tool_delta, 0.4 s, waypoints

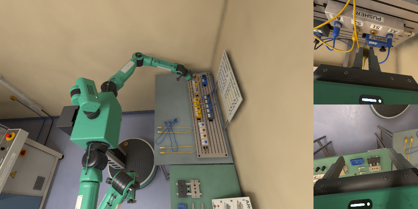R -229 925 98, 0 100 0, 0 0 100, 110. L 221 1170 1037, 68 73 4, -5 0 100, 14. Base. Camera 1298, -10 83 55, 99 12 0

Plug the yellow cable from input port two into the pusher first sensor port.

R500500501500500500500 L511518527500496499486 B500500500
